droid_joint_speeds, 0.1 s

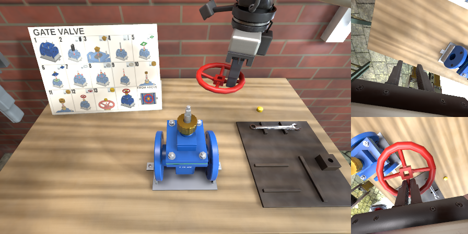R joints 102 36 -90 98 -79 95 -7, 446 -133 235, 0 0 -100, 94 -35 0, 7. L joints 121 75 -96 130 -68 104 -114, 300 284 274, 0 0 -100, 17 -99 0, 33. Torso joints 354. Base. Head 0 49. Camera 118 0 476, 66 0 -75, 0 -100 0

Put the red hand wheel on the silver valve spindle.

[0.40, -0.20, 0.14, 0.31, 0.45, 0.14, -0.15, 1.00, 0.00, 0.00, 0.00, 0.00, 0.00, 0.00, 0.01, 0.70, 0.000, 0.000, 0.000, 0.00, 0.00, 0.00]
